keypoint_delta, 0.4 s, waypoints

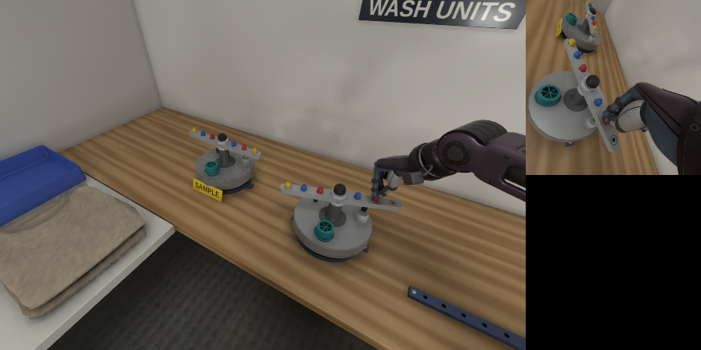R 257 358 377, 0 100 0, -32 0 95, 0, tips 14 39 103, 21 44 106, 4 36 102, -9 35 51, -18 33 46. Base. Camera 539, 0 63 78, 100 0 0

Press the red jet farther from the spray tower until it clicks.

R500501521507501481495501518t498484501i500514502m500518504r500500502l500500503 B500500500
